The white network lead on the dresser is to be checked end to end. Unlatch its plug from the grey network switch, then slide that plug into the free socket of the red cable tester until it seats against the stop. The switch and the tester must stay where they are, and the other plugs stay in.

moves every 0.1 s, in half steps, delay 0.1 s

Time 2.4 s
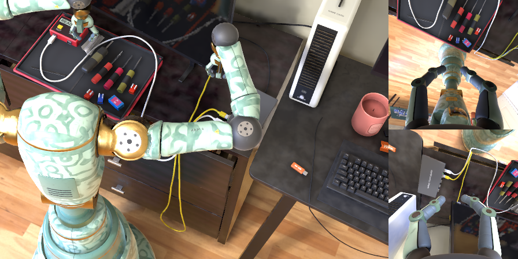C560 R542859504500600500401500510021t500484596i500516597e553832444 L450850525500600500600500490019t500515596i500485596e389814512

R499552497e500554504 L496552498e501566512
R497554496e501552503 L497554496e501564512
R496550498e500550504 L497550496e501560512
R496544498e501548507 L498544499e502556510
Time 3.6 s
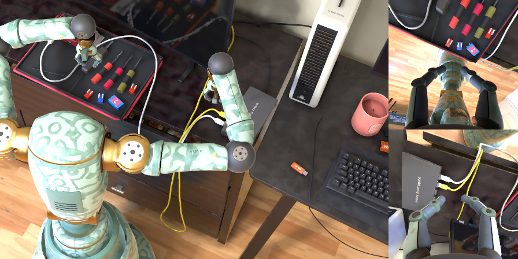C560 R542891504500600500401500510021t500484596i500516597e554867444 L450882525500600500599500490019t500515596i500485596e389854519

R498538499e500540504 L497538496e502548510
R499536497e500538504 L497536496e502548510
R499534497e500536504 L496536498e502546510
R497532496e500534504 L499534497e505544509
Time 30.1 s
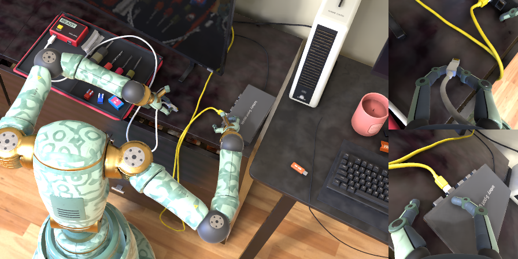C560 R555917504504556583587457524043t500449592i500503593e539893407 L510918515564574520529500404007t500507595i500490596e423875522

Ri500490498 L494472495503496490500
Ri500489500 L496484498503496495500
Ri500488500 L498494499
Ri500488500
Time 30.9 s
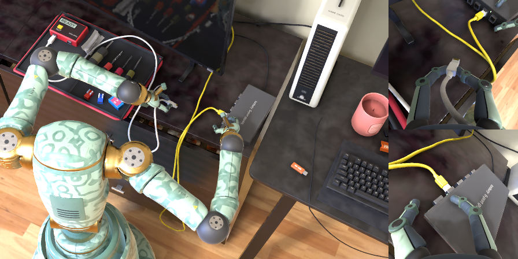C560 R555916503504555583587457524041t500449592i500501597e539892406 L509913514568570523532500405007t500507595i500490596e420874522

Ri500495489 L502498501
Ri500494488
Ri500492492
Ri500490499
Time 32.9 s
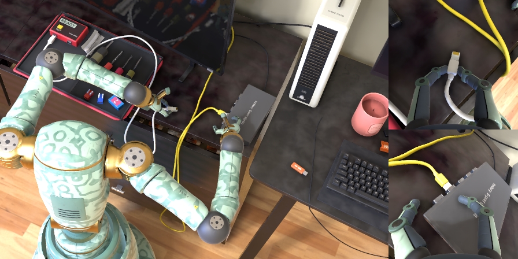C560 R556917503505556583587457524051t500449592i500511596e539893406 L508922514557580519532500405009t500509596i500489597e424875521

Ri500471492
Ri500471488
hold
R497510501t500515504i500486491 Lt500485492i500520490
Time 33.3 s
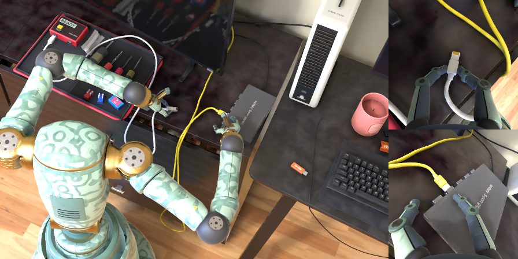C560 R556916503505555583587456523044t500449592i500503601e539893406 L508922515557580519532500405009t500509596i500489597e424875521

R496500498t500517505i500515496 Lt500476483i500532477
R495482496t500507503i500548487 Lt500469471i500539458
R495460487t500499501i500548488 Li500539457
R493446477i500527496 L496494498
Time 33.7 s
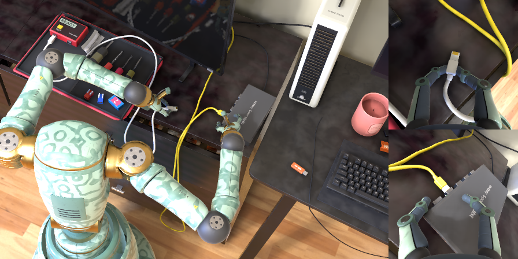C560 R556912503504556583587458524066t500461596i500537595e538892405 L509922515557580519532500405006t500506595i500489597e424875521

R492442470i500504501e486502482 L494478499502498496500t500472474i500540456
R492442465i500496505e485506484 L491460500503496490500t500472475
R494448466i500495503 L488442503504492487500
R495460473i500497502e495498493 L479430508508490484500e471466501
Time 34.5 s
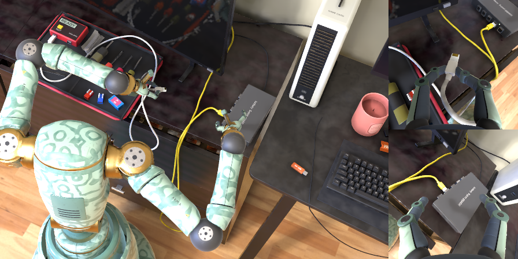C560 R554898494504556582587458524070t500459596i500541597e534892401 L496900522565566537548501412006t500506594i500488597e407865522

L413450547509474486500e412486493
R499498497 L413456547509474486500e413500492
L409468547508474488500e413524492
L404482547506472492500e416524486
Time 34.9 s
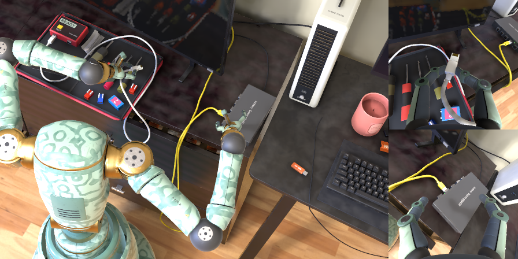C560 R554898494504556583587458524070t500459596i500540597e534893401 L477891533563557553564500423006t500506594i500488597e388866521

L403498545503472495500e421522480
L404512543501472498500e424518474
L404526543500472500500e427524472
L405534541497472501500e435524469
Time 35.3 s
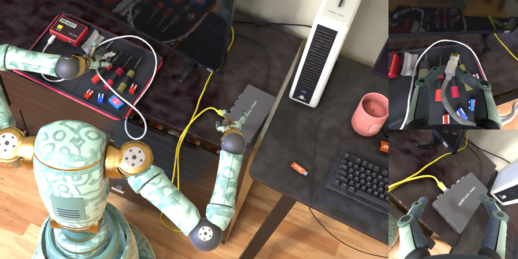C560 R554898494504556583587458524070t500459596i500540597e534892401 L456893543552555566579500438006t500506594i500488597e371870516

R498498499 L406536539496472503500
L406536539496472503500
L410538539496472503500
L415538539496474503500
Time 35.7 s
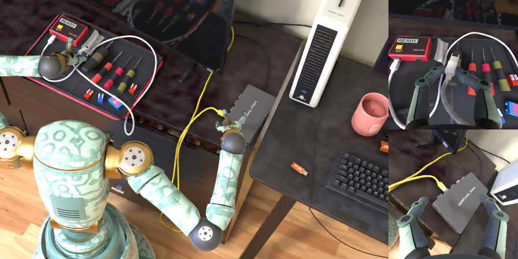C560 R554898494504556583587458524070t500459596i500540597e534892401 L438900551538557573589500454006t500506594i500488597e361875510

L430540535498480504500t500473476i500540455
L448542530500486504500e481518484
L464544525499490506500e490512493
L472542522501492507500
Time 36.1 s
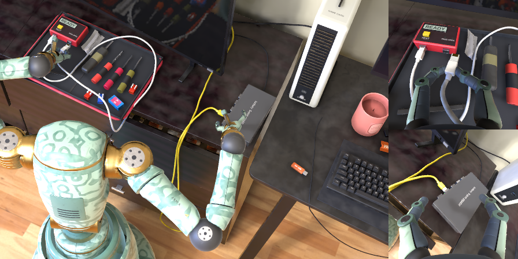C560 R554898494504556582587458524070t500459596i500540597e534893401 L425910558526559576594502466006t500506594i500488597e354880504

L477538520502494505500
L481532516501494503500
L489518508
hold
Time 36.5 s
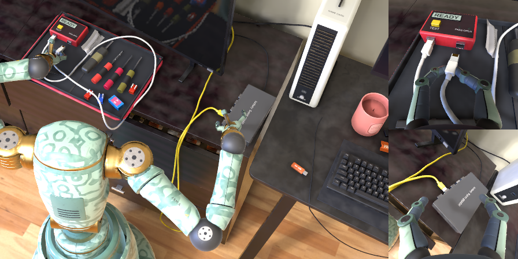C560 R554898494504556582587458524070t500459596i500540597e534893401 L420917562520560578596505471006t500506594i500488597e354883504

hold
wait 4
R501498498 L499498497
hold
L499496497
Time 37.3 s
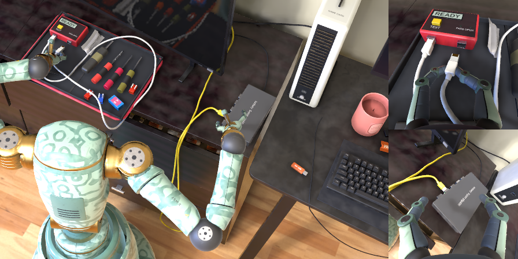C560 R554898494504556582587458524070t500459596i500540597e534893401 L420917562520560578595505471006t500506594i500488597e354884504

hold
hold
L506502501510498498500
L511506505517496497500e510532507
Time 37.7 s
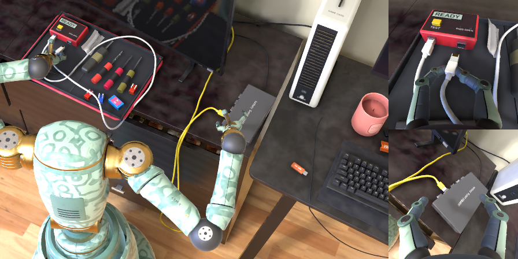C560 R554898494504556583587458524070t500459596i500540597e534893401 L420917562520559578596505471006t500506594i500488597e354884504

L513510506520494494500e512542508
L512508508520492494500e512540508
L511504510515494496500t500473477i500540454e514532509
L508500511e513524506
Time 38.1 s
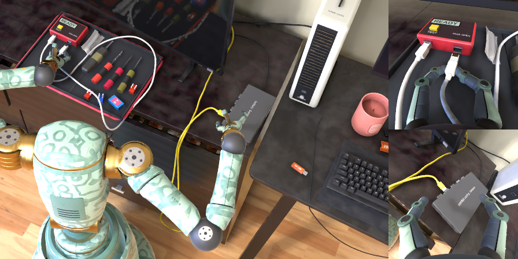C560 R554898494504556582587458524070t500459596i500540597e534892401 L423919564518547587597506476006t500506594i500488597e356891506

L504500506503500499500e507512503
hold
hold
hold
hold
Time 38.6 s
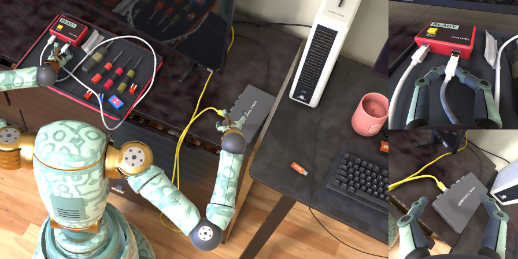C560 R554898494504556583587458524070t500459596i500540597e534892401 L424919566518545588597506477006t500506594i500488597e357894506

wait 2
L499500502
L500500504
L503500504e505512503
L501498503e504516500
L501498503e504514500
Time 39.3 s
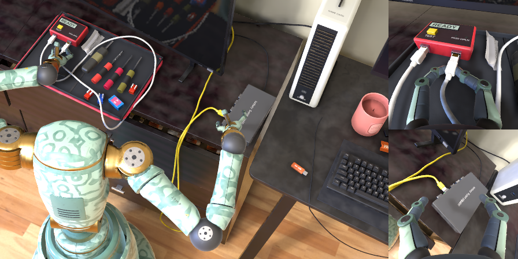C560 R554898494504556582587458524070t500459596i500540597e534892401 L425919567518545588597506477006t500506594i500488597e358896506

L500498504e506514501
L502500505e505512503
Le505508503
L502498501
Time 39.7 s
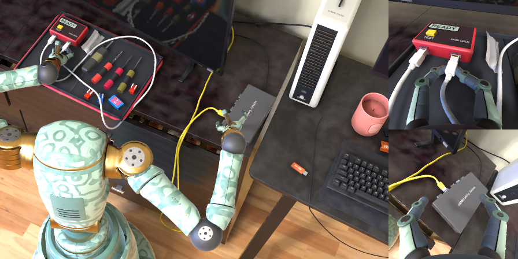C560 R554898494504556582587458524070t500459596i500540597e534892401 L425919568518545588597506477006t500506594i500488597e359898507

hold
hold
L499498497
L497498496e500510496
L495498496e501518494
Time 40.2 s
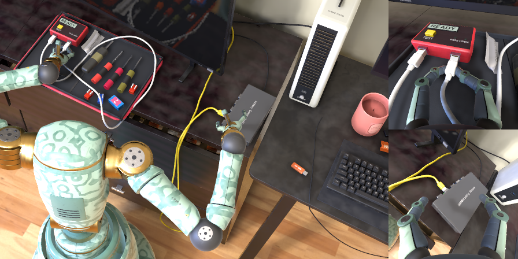C560 R554898494504556583587458524070t500459596i500540597e534892401 L425919568518545588597506477006t500506594i500488597e359898507

L496498494
hold
Lt500473478i500540453
hold
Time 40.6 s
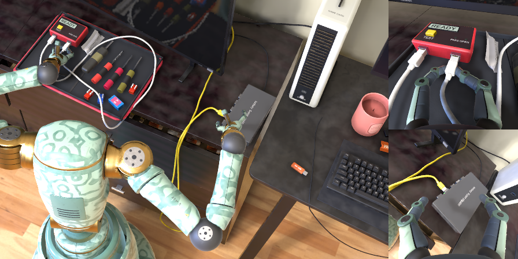C560 R554898494504556583587458524070t500459596i500540597e534892401 L425919568518545588597506477006t500506594i500488597e359900506

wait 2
Lt500484491i500529482
Lt500499500i500501500
Lt500502500i500498500
Lt500503500i500496500
L498500499t500510500i500491499
Lt500518500i500487499
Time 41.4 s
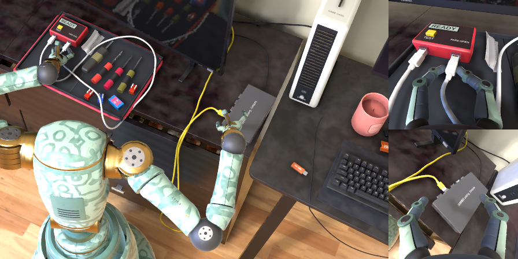C560 R554898494504556583587458524070t500459596i500540597e534892401 L425919568518545588597506477014t500510595i500485597e359900506

Lt500514501i500491500
Lt500507501
Li500499500
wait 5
L498492495
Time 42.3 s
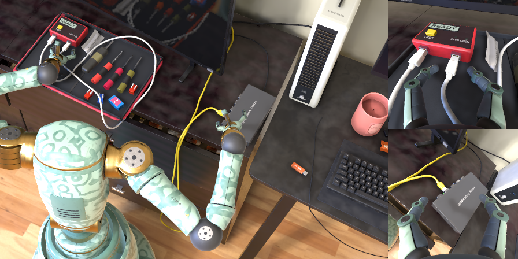C560 R554898494504556583587458524070t500459596i500540597e534892401 L425919568518545588597506477039t500525597i500475597e359900506

L497480488e499504497
L495462482e497502496
L495446478
L494436475
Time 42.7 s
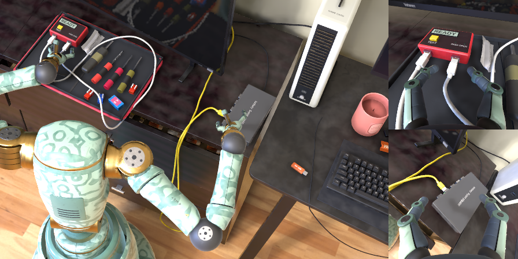C560 R554898494504556582587458524070t500459596i500540597e534892401 L424914565518545588597506477039t500525597i500475597e358901505

L494432475
L494438480
L496450485
L498468490
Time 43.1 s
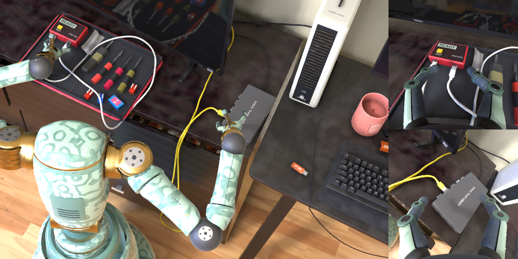C560 R554898494504556583587458524070t500459596i500540597e534892401 L423900560518545588597506477039t500525597i500475597e356894505

L498486495
hold
hold
hold
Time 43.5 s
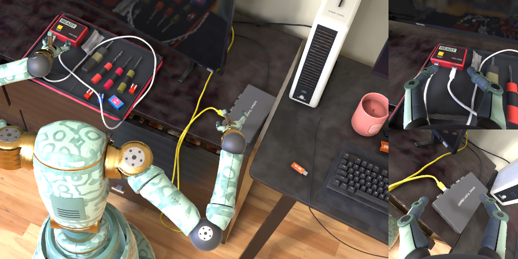C560 R554898494504556583587458524070t500459596i500540597e534892401 L423898560518545588597506477039t500525597i500475597e356894505

hold
hold
hold
hold
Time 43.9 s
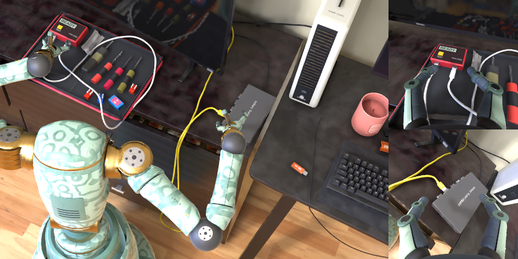C560 R554898494504556583587458524070t500459596i500540597e534892401 L423898560518545588597506477039t500525597i500475597e356894505

hold
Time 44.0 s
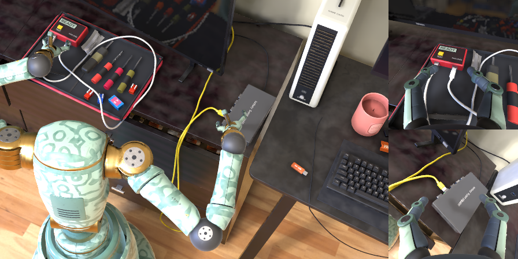C560 R554898494504556583587458524070t500459596i500540597e534892401 L423898560518545588597506477039t500525597i500475597e356894505

L499498497
done
